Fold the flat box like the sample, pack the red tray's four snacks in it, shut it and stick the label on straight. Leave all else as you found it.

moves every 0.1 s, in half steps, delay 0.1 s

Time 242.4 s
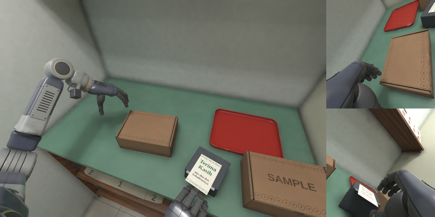C545 R513622280545564562538423552044t515517625i521576625m504576625r488577622l472578610e547638203 L444609362500600500411500454088t515505625i521402625m504402625r488401622l472402606e394596292

R525536535500502500500 Lt500489500i500512500m500512500r500512500l500511504
R529534540t500506500i500496500m500496500r500495500l500497500 Lt500490500i500511500m500512500r500512500l500511503
R528524538500502500500t500505500i500496500m499496500r500495500l500497500 Lt500491500i500512500m500512500r500512500l500511501
R527512534t500505500i500496500m499496500r500495500l500497500 Lt500491500i500512500m500512500r500512500l500511500
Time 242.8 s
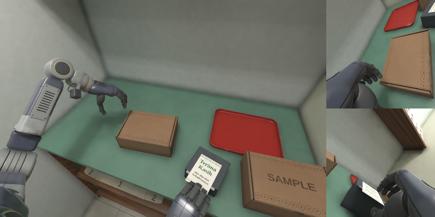C545 R517628286545564562538424552034t515523625i521572625m505572625r488572622l472576610e549637201 L444609362500600500411500454068t515496625i521413625m504413625r488412622l473413610e394596292

R524504529t500505499i500496500m500496500r500495500l500496500 Lt500491500i500511500m500512500r500511500l500509499
R515500517t500505499i500496500m500496500r500495500l500496500 Lt500491500i500505500m500505500r500505500l500503500
Rt500504500i500496500m500496500r500495500l500495500 Lt500491500i500503500m500503500r500504500l500502500
Ri500496500m500496500r500495500l500495500 Lt500498499i500504499m500503499r500502500l500501500
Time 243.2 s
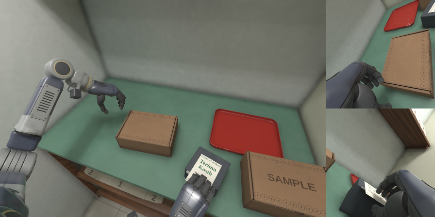C545 R522630293546565561538424552023t515529624i521567625m504567625r488566622l473571610e549637200 L444609362500600500411500454044t515485625i521426626m504426626r488425622l473424609e394596292

Rt500502500i500496500m500495500r500495500l500495500 Lt500498500i500501500m500501500
Rt500504500i500496500m500495500r500495500l500494500 Lt500498500
R501498498i500496500m500495500r500495500l500494500
Rt500504500i500496500m500495500r500495500l500494500
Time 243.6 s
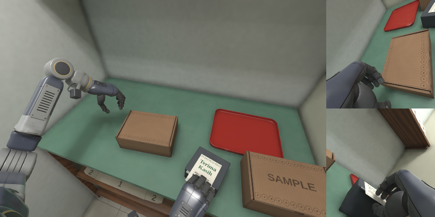C545 R522630293546564561538424552014t515532624i521562625m504561625r488559622l473564610e549637200 L444609362500600500411500454038t515480625i521428625m504427625r488427622l473425609e394596292

Rt500504500i500496500m500495500r500495500l500494500
Rt500504500i500496500m500495500r500495500l500494500
Rt500505500i500495500m501500500l500494499
Rt500501499i500495500m500500499
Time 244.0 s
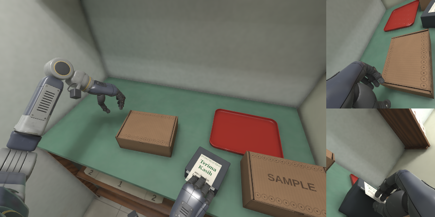C545 R522630293546564561538423552007t515535625i521557625m504557626r488553622l472556610e549637200 L444609362500600500411500454037t515479625i521427625m504427625r488427622l473425609e394596292

Rt500501499
Rt500507498i500498499m500497499r500498499l500499500
Rt500511497i499498498m500496499r500498499
hold
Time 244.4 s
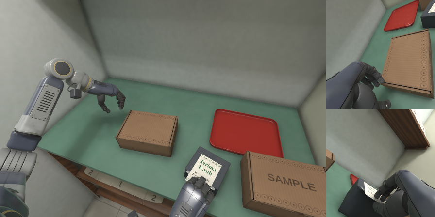C545 R522630293546564561538423552005t515535625i521555626m504556625r487552622l472552609e549637200 L444609362500600500411500454037t515479625i521427625m504427625r488427622l473425609e394596292

R502500500t501509498
R502488500t501507498i500497499r501497499
R502474500t501508498i500496499m501495498r501496498
R502462500t501507498i500495499
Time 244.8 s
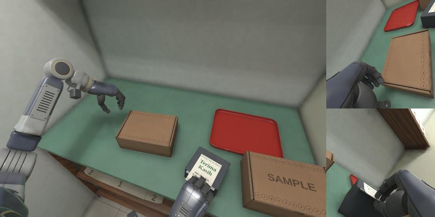C545 R522628293546564561538423552000t515540624i521555625m504555625r487553622l473552609e548637200 L444609362500600500411500454037t515479625i521427625m504427625r488427622l473425609e394596292

R499450496499500502500t501507497i500495498r500498499
R498430499495500505500t501507497i500494498
R494416508493498506500m500497499
R476424529493492504500t500507498i500495498
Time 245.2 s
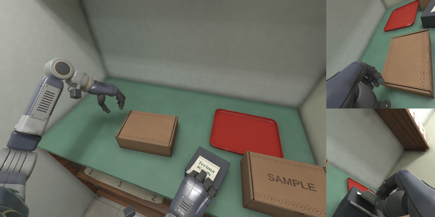C545 R521617293544566560540425553000t515542623i521553625m505553624r488550621l473552609e544638204 L444609362500600500411500454037t515479625i521427625m504427625r488427622l473425609e394596292

R457440550493488504500
R446456563493486506500
R440470566493484506500e431482554
R439476569495482503500
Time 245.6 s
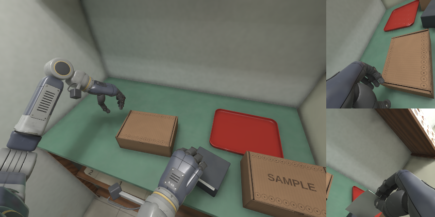C545 R511603305536572559537431562000t515542623i522553625m505553625r488550621l473552609e525635221 L444609362500600500411500454037t515479625i521427625m504427625r488427622l473425609e394596292

R437480569497482503500
R439490569502482501500
R437500569508482500500
R437508569514482497500
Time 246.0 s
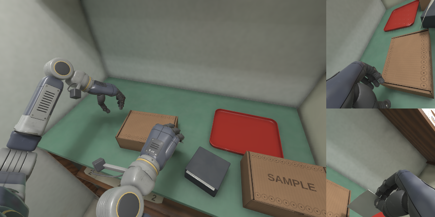C545 R496600322527574562529432567000t515542623i522553625m505553625r488550621l473552609e517631230 L444609362500600500411500454037t515479625i521427625m504427625r488427622l473425609e394596292

R437514569517482496500 L503498497500502500500
R436518567519482495500 L516504500500512500500e504492509
R440520564521482495500 L534508504500522500500
R453530551527486493500 L548512509500532502500
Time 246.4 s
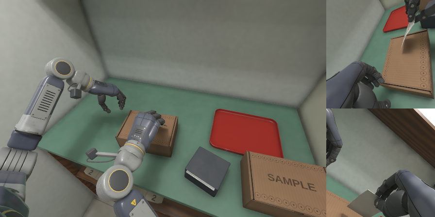C545 R484602336522566572520425563000t515542623i522553625m505553625r488550621l473552609e516629234 L445610363500600500409500458037t515479625i521427625m504427625r488427622l473425609e394595293

R468540531533492492500 L554514511500538502500
R486546510533494492500 L546510509500532502500
R495544495528496495500 L534506504500524500500
R497542488518498498500 L518502500500512500500
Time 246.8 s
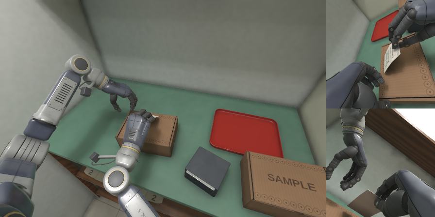C545 R477609345520547586510412546000t515542623i522553625m505553625r488550621l473552609e519629235 L455613365498600500402498482037t515479625i521427625m504427625r488427622l473425609e401592301

R497538486t501506498m500496498
R499536486502500500500
R499530486
R500518492
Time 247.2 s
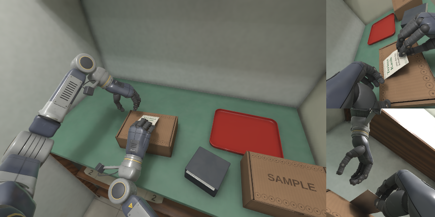C545 R476617343520539590509408538000t516541623i522553625m504553624r488550621l473552609e522631234 L458613366498600500401498487037t515479625i521427625m504427625r488427622l473425609e403592302

hold
hold
hold
R501504496 L521504493
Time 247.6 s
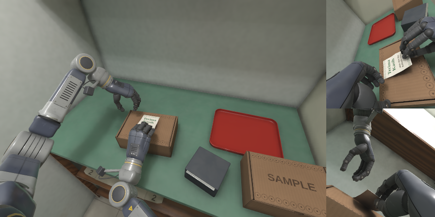C545 R475620342520539590509408538000t516541623i522553625m504553624r488550621l473552609e522631233 L458613366498600500401498487037t515479625i521427625m504427625r488427622l473425609e403592302

R500510494 L545510489
R502508493 L563514486e518508508
R501502496 L572518484
L570526483
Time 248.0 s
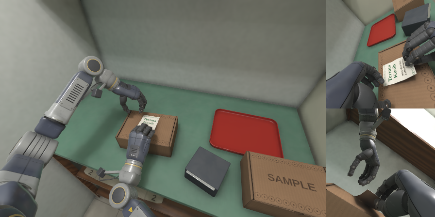C545 R475622341520539590509408538000t516541623i522553625m504553624r488550621l473552609e522631233 L468616364498600500401498487037t515479625i521427625m504427625r488427622l473425609e407594303

L558532486
R501498498 L537532491
L521530493
L509528496
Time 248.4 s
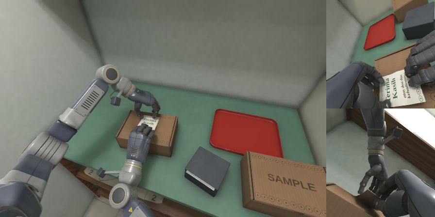C545 R475622341520539590509408538000t516541623i522553625m504553624r488550621l473552609e522631233 L478622361498600500401498487037t515479625i521427625m504427625r488427622l473425609e411598304

L503524497
L500520498
hold
hold
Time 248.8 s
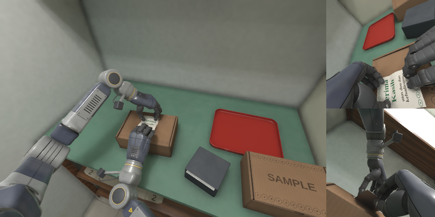C545 R475622341520539590509408538000t516541624i522553624m504553624r488550621l473552609e522631233 L480625361499600500401499487036t515479625i521428625m504429625r488427622l473425609e411599303

Rt500503499i499498499m500498499 Lm500498501
Rt500499500i500499500m500499500
Rt500498500i500502500m500502500r500502500l500502500 Li500498501m500497501
Rt500497500i501503500m500503500r500503500l500503500 Lt500499499
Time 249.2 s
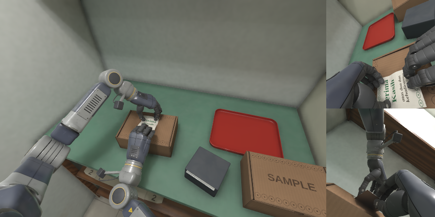C545 R475621341520539590509408538000t516540624i521553624m504553624r488550621l473552609e522631233 L480625361499600500401499487036t515479625i521429625m504429625r488427622l473425609e412599303

Rt500497500i500505500m500505500r500505500l500505500
Rt500492500i500509500m500509500r500512500l498511500 Li500497500m499496501
Rt499489500i500509501m500510501r500513501l500511500
Rt499489500i500507501r500510501l500509500 Li500496501
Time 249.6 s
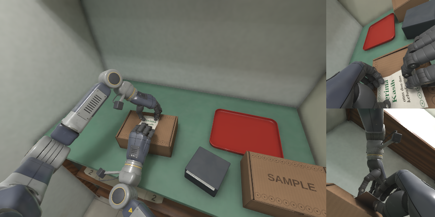C545 R475621341520539590509408538008t516535624i522559624m504558624r488556621l472559609e522631233 L480625361500600500401500487036t515480624i521429625m504429625r488427622l473425609e412600303

Rt499492500l501505500 Li500497501
Rt498495500 Lt501495500i500501500m500500501
Rm500501500 Lt501491499i500503500m500502500
Rt498500500 Lt501489499i500504500
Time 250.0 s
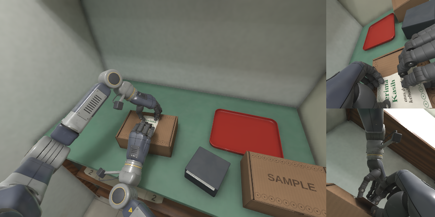C545 R475621341520539590509408538027t516523624i522565625m504565625r488566622l473568609e522631233 L480625361500600500401500487036t515479624i521429625m504428625r488427622l473425609e412600303

R500498494t498501500
R499498486t498502500
R497498478t498502500 L497520497t500495499i500503499
R495494470t497503499 Lt500498500i499501500m500499501
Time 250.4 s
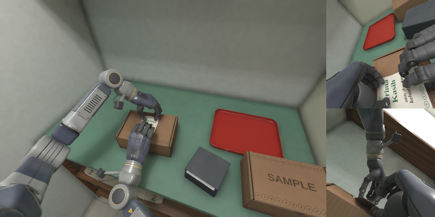C545 R475622341520539590509408538027t516524625i522565625m504566625r488566622l473568609e522631233 L480625361499600500401499487030t516474624i521429625m504430624r488427622l473425609e412599303

R493490465 Lt499500500
R492488461t499503499 Lt499503500i499497501
R497488453t501502500 Lm500496501
R503490456 Lt499504501i500496501
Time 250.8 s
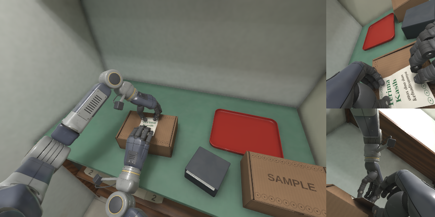C545 R474620334520539590509408538024t513527624i522565625m504566625r488566622l473568609e524633229 L480625361500600500401500487025t517473623i521433624m504432624r488427622l473425609e412600303

R506492466
Lt499504501
R501498498 Li500496501
hold
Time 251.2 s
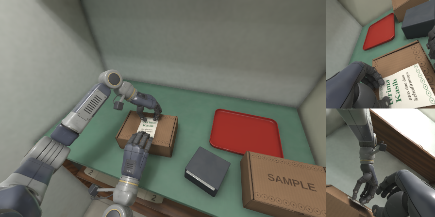C545 R475618327520539590509408538023t515528624i522565625m504566625r488566622l473568609e526634225 L480625361500600500401500487026t516473623i521432624m504431624r488427622l473425609e412600303

hold
hold
hold
hold
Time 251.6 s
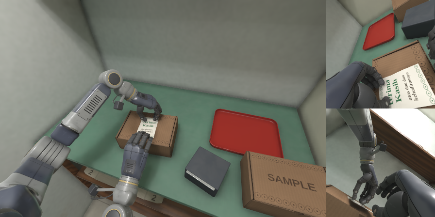C545 R475618327520539590509408538023t515528624i522565625m504566625r488566622l473568609e526634226 L480625361500600500401500487027t516473623i521432624m504431624r488427622l473425609e412600303

R500500502
hold
hold
hold
L498518499499504502500
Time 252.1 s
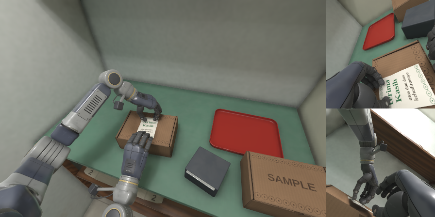C545 R475618328520539590509408538023t515528624i522565625m504566625r488566622l473568609e526634226 L480625361500600500401500487027t516473623i521432624m504431624r488427622l473425609e412600303

L498518499499508502500
L498518499499510504500
L498518499501510504500
L500518498500510502500
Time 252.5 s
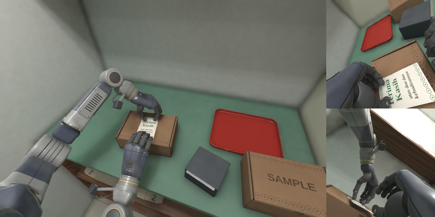C545 R475618328520539590509408538023t515528624i522565625m504566625r488566622l473568609e526634226 L480625361499600500400499493027t517474623i520432624m504431624r488427622l473425609e412599304

L498518499499510502500
hold
hold
L498518499500506502500
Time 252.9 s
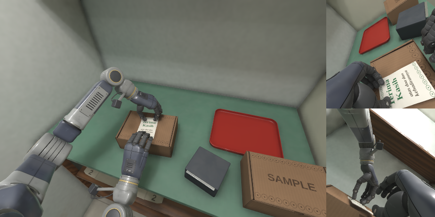C545 R475618328520539590509408538023t515528624i522565625m504566625r488566622l473568609e526634226 L480625361499600500400499497028t518475623i520432624m504431624r488427622l473425609e413598304

L498518499500510502500e501496504
L500518498499512502500
L500518498499512502500
L500518498499512502500
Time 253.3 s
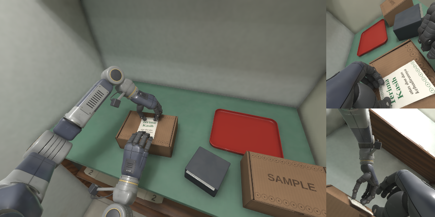C545 R475618328520539590509408538023t515528624i522565625m504566625r488566622l473568609e526634226 L480625361499600500400499505030t518475623i520431624m504430624r488427622l473425609e414596306

L498518499500512502500
L498518499500514502500
L498518499499512502500
L498518499499508502500
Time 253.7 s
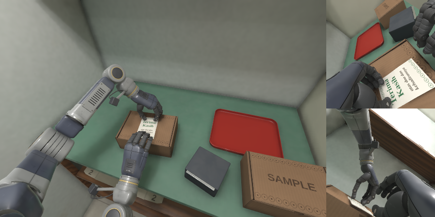C545 R475618328520539590509408538023t515528624i522565625m504566625r488566622l473568609e526634226 L480625362499600501401499514030t518476623i520430624m504430624r488427622l473425609e415595307

hold
hold
R524488490496500501500 L497496497
R550476479492500502500 L499478494500496502500
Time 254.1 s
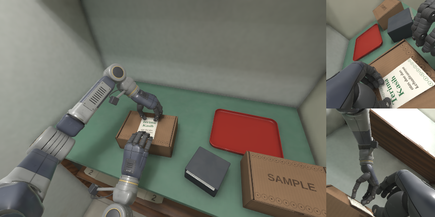C545 R475618327520540590509408539023t515528624i522565625m504566625r488566622l473568609e526634226 L480625362499600500401499515031t517476624i520430624m504430624r488427622l473425609e416595308

R569468472488500503500 L499474478500478502500t499502501i501498501m500498501
R583460467486500503500 L494480458500460502500e458524465
R589460470485502508500 L490490445500446500500e450538449
R591466475485506514500 L491494440500438500500
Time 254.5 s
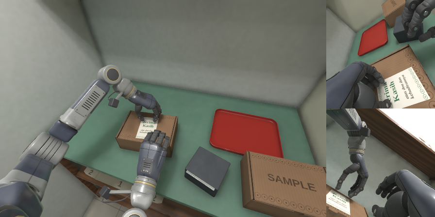C545 R491611322519549585511413547023t515528624i522565625m504566625r488566622l473568609e534637217 L478621356498600500400498493036t515479625i521427625m504427625r488427622l473425609e410597304

R591472484483508516500 L495496446500442500500
R590476490484510518500 L497498455500450498500
R577480493487510516500 L499510469500468500500
R556484494491508513500 L498520484500484500500
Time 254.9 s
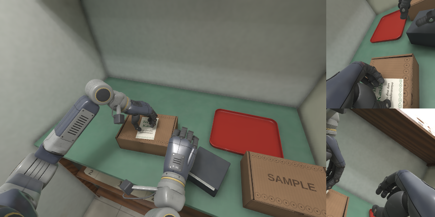C545 R511606318517561577525422556023t515528624i522565625m504566625r488566622l473568609e538638212 L477621345499600500411499454037t515479625i521427626m504427625r488427622l473425609e403606292

R532492494 L500526494
L501526498
L500518498
L499512496
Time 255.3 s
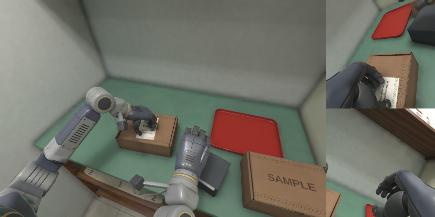C545 R517604317516564575530424558023t515528624i522565625m504566625r488566622l473568609e538638211 L477625345500600500413500450036t515479625i521428625m504428625r488427622l473425609e403610288

Li499500500
L500508498
L497486497e495482514
L493462498
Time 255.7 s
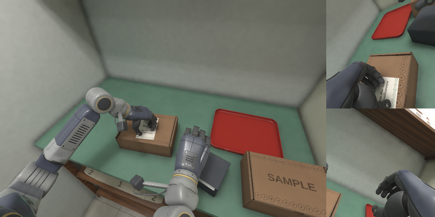C545 R517605318516564575530424558023t515528624i522565625m504566625r488566622l473568609e538638211 L477625344500600500413500450036t515479625i521427625m504427625r488427622l473425609e403611288

L474446494502496500500
L449446492505492495500
L421458491506490490500
L406468488508488490500
